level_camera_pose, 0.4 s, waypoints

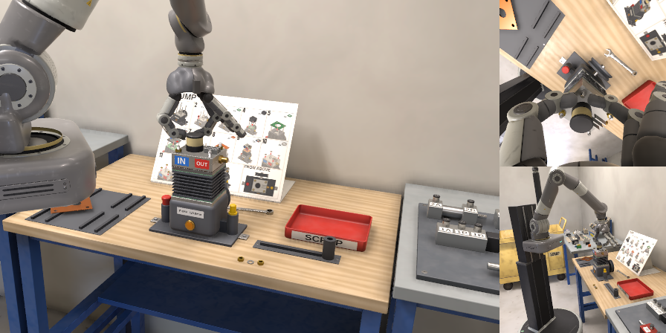R -134 345 1202, 0 100 -1, 93 0 36, 16, tips 0 -21 158, 30 124 158, 0 18 160, -30 124 157. Base. Camera 1354, 1 33 95, 100 -4 0
R467586550500600499593500536016t500500500i500500500m500500500r500500500 B500500500

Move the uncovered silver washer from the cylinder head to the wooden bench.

R467590550500600500594500535016i500502498
